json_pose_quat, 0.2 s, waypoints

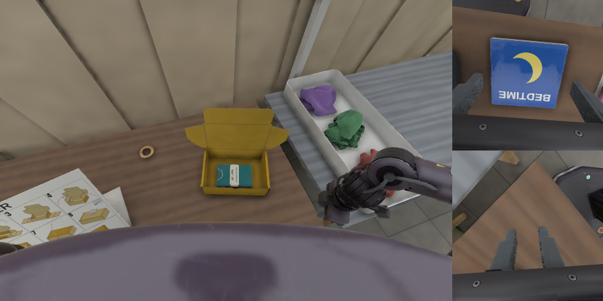R 254 -308 919, -1 0 -100, -94 34 1, 26. L 57 296 823, 0 0 -100, -35 94 0, 110. Base. Head 0 60. Camera 119 0 1538, 50 0 -87, 0 -100 0
{"right": {"position": [0.254, -0.308, 0.919], "rotation": [0.003, 0.575, -0.818, -0.002], "gripper": 0.026}, "left": {"position": [0.057, 0.296, 0.823], "rotation": [0.002, 0.177, -0.984, -0.002], "gripper": 0.110}, "base": [0.000, 0.000, 0.000], "head": [0.001, 1.045]}

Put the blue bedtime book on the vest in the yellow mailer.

{"right": {"gripper": 0.027}, "left": {"position": [0.058, 0.296, 0.801]}}
